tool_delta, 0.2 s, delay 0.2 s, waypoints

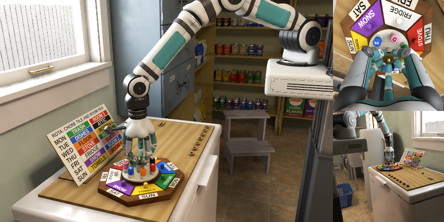R -95 470 887, 1 100 0, 56 0 83, 27, tips 0 -22 146, 20 -6 147, 11 18 147, -12 17 146, -20 -6 147. Base. Camera 568, 0 32 95, 100 1 0

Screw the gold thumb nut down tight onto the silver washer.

R500500500500501402507t500496500i503498499m503502499r498503500l496499500
